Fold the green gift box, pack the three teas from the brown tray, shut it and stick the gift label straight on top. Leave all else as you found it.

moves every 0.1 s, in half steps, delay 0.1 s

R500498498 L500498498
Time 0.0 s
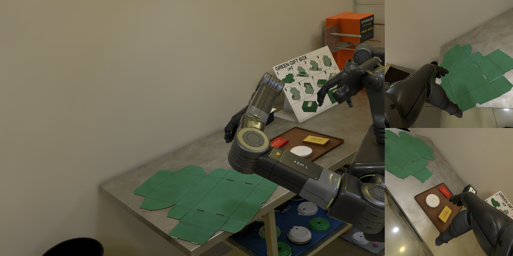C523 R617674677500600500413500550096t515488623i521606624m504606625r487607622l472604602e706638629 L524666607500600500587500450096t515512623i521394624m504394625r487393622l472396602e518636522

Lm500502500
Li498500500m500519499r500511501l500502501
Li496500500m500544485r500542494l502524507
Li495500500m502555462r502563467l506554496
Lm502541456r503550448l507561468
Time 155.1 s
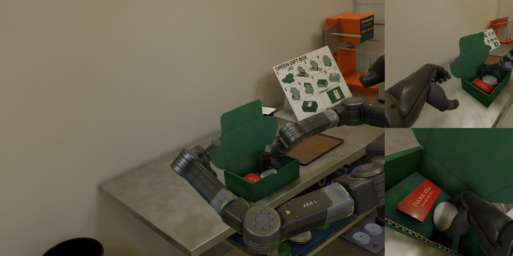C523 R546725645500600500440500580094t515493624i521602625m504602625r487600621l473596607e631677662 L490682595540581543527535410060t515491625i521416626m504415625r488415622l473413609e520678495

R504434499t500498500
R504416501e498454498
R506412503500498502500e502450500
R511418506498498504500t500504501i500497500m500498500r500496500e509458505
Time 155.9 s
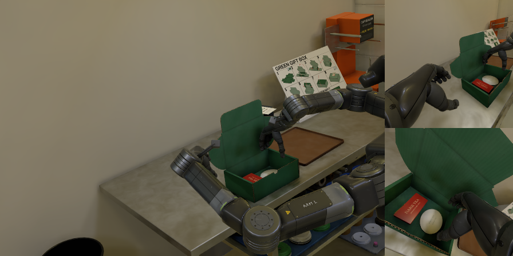C523 R550699647494600499437497578080t515500625i521594625m504596625r487595621l472599605e638665666 L490682595540581543527535410060t515491625i521416626m504415625r488415622l473413609e520678495

R596464553491476535500t500505500i500498500m500499500r500495500l500492503e654528554
R600462555491474537500t500501500i500499500m500499500l500499500
R604460556491474537500t500501500i500499500m500499500r500497500l500498501
R600464555489474535500t500507500i500495500m500496500l500498500
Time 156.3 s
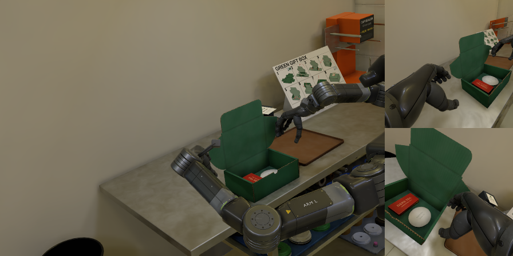C523 R565692656474596492428486568065t515508625i521587626m504588625r487587621l473590609e669671678 L490681595540581543527535410060t515491625i521416626m504415625r488415622l473413609e520678495

R590468552490476531500t500501500i500498500m500498500l500499500
R579470544492478529500t500503500i500498500m500498500l500498500
R560474534495484524500t500498500i500501500
R541482523496490516500
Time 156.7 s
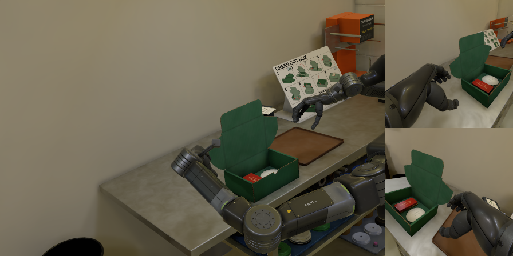C523 R584685666455587480422472556059t515511625i521584626m504586625r487585621l473588609e702677675 L490681595540581543527535410060t515491625i521416626m504415625r488415622l473413609e520678495

R521490513
R507496505498498502500
hold
hold
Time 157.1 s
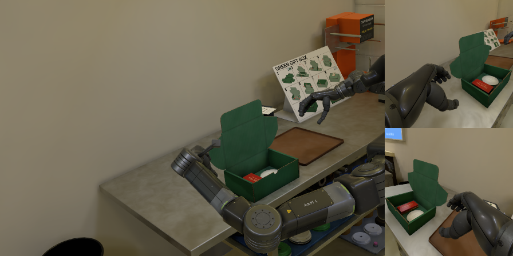C523 R591681670448581475422466552060t515510625i521584626m504584625r487585621l473587609e710677672 L490682595540581543527535410060t515491625i521416626m504415625r488415622l473413609e520678495

hold
hold
R502500498
R502502496
hold
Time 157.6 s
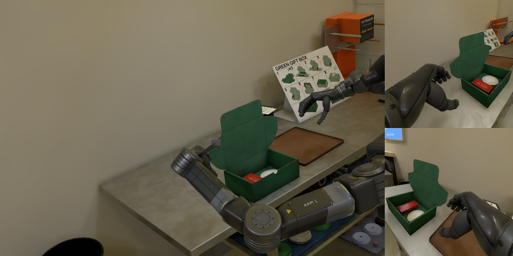C523 R591681670448581475421466552060t515510625i521584626m504584625r487585621l473587609e710677672 L490682595540581543527535410060t515491625i521416626m504415625r488415622l473413609e520678495

hold
hold
L517472508499490508500t500495500i500505500m500506500r500506500l500506500
L534446520498480514500t500490500i500510500m500510500r500511500l500510500
L550420531497472520500t500495500i500502500m500501500r500506500l500505500
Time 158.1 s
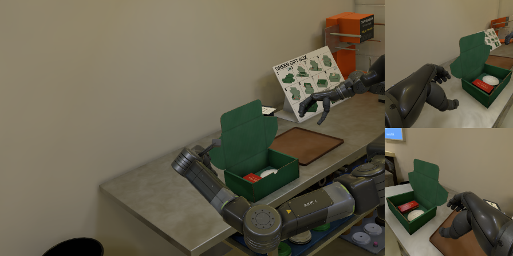C523 R591682670448581475421466552060t515510625i521584626m504584625r487585621l473587609e710677672 L490681595539581543527534410060t515491625i521416626m504416625r488415622l473413609e521677494

L560414536497470522500t499500500i500501500m500501500r500501500
R502498500 L563412546497468524500t500497500i500503500m500503500r500502500l500502500
L561418558497470524500m500503500r500505500l500505500
L555432572497474520500t501489498i500507499m500503499
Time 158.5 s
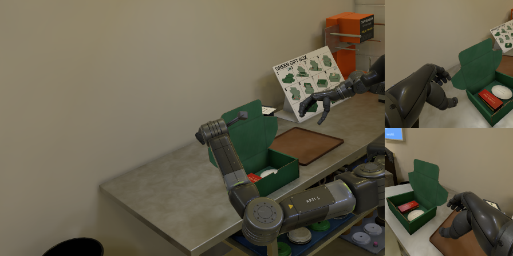C523 R591682670448581475421466552060t515510625i521584626m504584625r487585621l473587609e710677672 L501663604514587547541538417048t515485625i521422626m504422625r488422622l473421609e520671495

L552446583498478516500t500497500i500504500m500504500e484456591
Re502492500 L548460595496484512500t500496500i500503500m500502500e491454604
L545470603495488509500t500490498i500506499m500504499
L545476607495488509500t500499500i500501500m500501500
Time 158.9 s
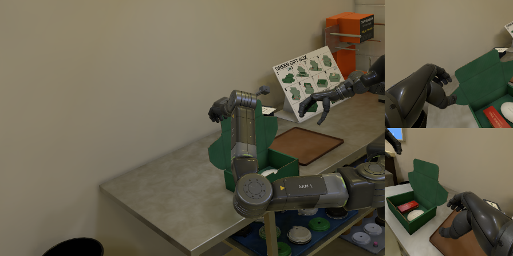C523 R591682670448581474421466552060t515510625i521584626m504584625r487585621l473587609e710677672 L510653618497588547549542423036t515478624i521428625m504426625r488427622l473425609e517662513

L543478604497488510500t500504500i500498500
L540480596497490508500
L533482585497492506500
L524486562497494506500e526470566
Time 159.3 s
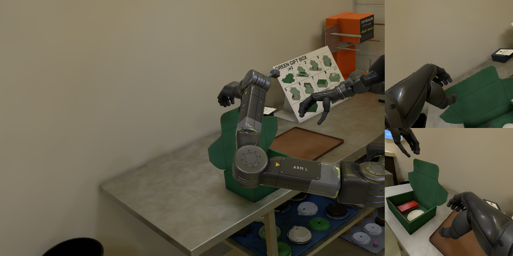C523 R591682670448581474421466552060t515510625i521584626m504584625r487585621l473587609e711676672 L519648641488590543553542426033t515477624i521429625m504427625r488427622l473425609e520654538

L517490539498496504500
L508494517500498502500
L501498504
hold
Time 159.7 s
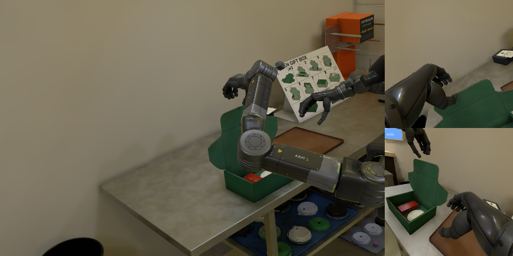C523 R592682670448581474421466552060t515510625i521584626m504584625r487585621l473587609e711676672 L524646653484590540554542427036t515479624i521428625m504427625r488427622l473425609e524649548

hold
hold
hold
L499498494
hold
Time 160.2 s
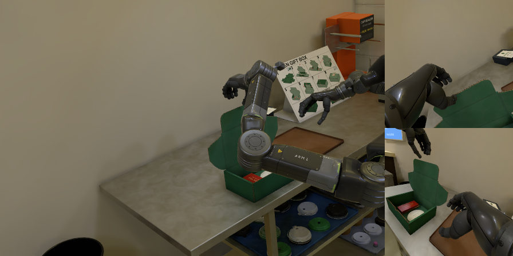C523 R591682670448581474421466552060t515510625i521584626m504584625r487585621l473587609e711676672 L524646653484590540554542427036t515479624i521428625m504427625r488427622l473425609e524649548

hold
hold
L501514496t500498500i500502500m500503500r500503500l500502500
L501532496t500493500i500507500m500508500r500508500l500507500
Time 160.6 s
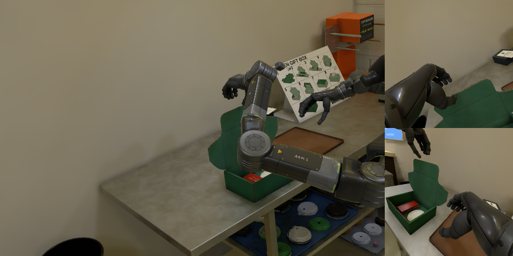C523 R591682670448581474421466552060t515510625i521584626m504584625r487585621l473587609e711676672 L523646653484590540554542427036t515479624i521428625m504427625r488427622l473425609e524649548

L499538496t500489500i500511500m500512500r500511500l500511500
L498532498t500490500i500507500m500505500r500505500l500507500
L500528498t500498500i500505500m500505500r500505500l500505500
L501524496t500498500i500505500m500505500r500505500l500505500
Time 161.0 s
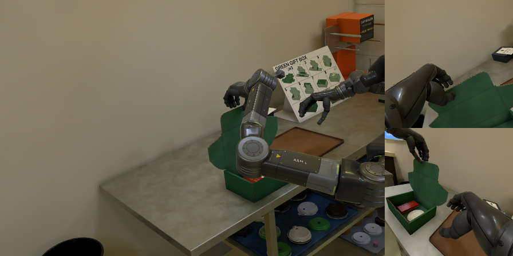C523 R591682670448581474421466552060t515510625i521584626m504584625r487585621l473587609e711676672 L523653653484590540554542427017t515469624i521437625m504437625r488437622l473435609e523653547

L501512496t500498500l500505500
Li500505500m500505500r500505500l500506500
Lt500497500i500505500m500505500r500505500l500506500
Lt500497500i500505500m500505500r500505500l500506500
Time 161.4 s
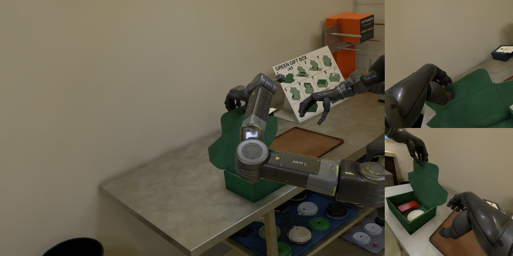C523 R591682670448581474421466552060t515510625i521584626m504584625r487585621l473587609e711676672 L523656653484590540554542427009t515467624i521442625m504443625r488442622l472440609e522655546

Lt500497501i500506500m500505500r500505500l500505500
Lm500504500l501501500
Lt500494498i500503498m500501499r500505500l501502499
Lt501486495i499506497m500502498l501503499
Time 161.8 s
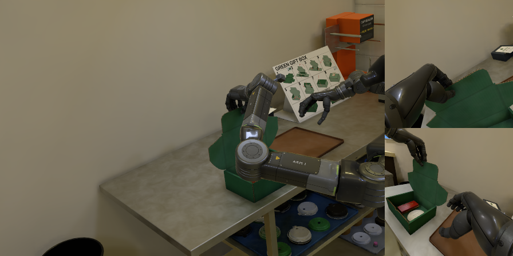C523 R591682670448581474421466552060t515510625i521584626m504584625r487585621l473587609e711676672 L523656653484590540554542427002t515465625i521448626m504449626r487448622l472445610e522655546

Lt502481492i499508495m500503497r501504498l500502499
L501498496502500502500r501505498
L506500489509498507500t502481493i499509497m501505498l501502499
L513500479519498512500r500503498l500501500
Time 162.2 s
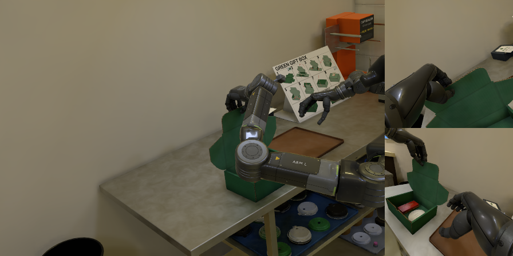C523 R591682670448581474421466552060t515510625i521584626m504584625r487585621l473587609e711676672 L523657653483590540553542427000t516463624i521448625m504449624r488450622l472446609e522656546

L517502474522500515500i499511496r501504498
L517504474524500517500
L515506476524500517500e490528470
L513510479526500519500e490530468
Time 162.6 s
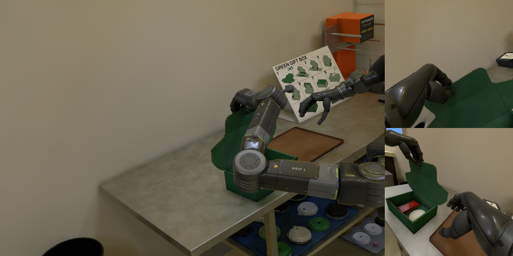C523 R592682670448581474421466552060t515510625i521584626m504584625r487585621l473587609e711676672 L526657649473579554547560436000t516463624i521449625m505450625r488451622l472446609e519660540

L511512481526500519500e493532475
L510514483526500517500e493538477
L510518485524498517500
L508522487524498517500
